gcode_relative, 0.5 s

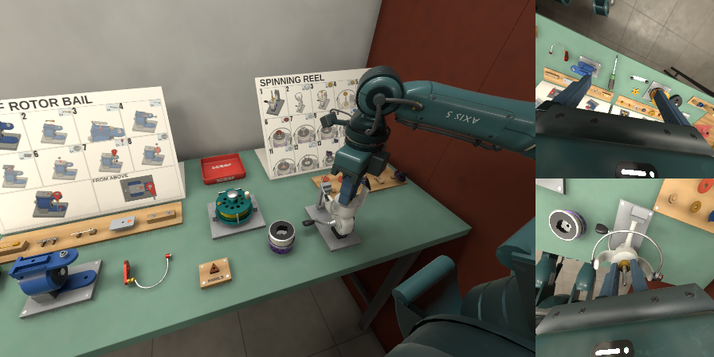R 329 -354 126, 0 0 -100, 32 -95 0, 20. L 379 365 354, 0 0 -100, 0 100 0, 110. Base. Head -29 38. Camera 105 -42 443, 69 -38 -62, -48 -88 0

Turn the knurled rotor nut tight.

T1 G91 G1 X0.0 Y0.0 Z0.0 A-0.3 B-0.1 C-63.5 S12.2
